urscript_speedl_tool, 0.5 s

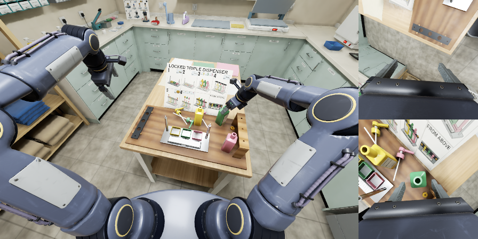R 274 524 516, -21 94 27, 80 0 60, 70. L -295 345 489, -7 93 36, 2 36 -93, 110. Base. Camera 673, 0 77 64, 100 0 0

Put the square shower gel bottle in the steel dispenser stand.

speedl(in_tool([0.001, 0.001, 0.067, 0.00, 0.01, -0.01]), a=5) # right
rq_move(93) # right
speedl(in_tool([0.000, 0.000, -0.001, 0.00, 0.00, 0.00]), a=5) # left
rq_move(0) # left
set_base([0.000, 0.000, 0.000])
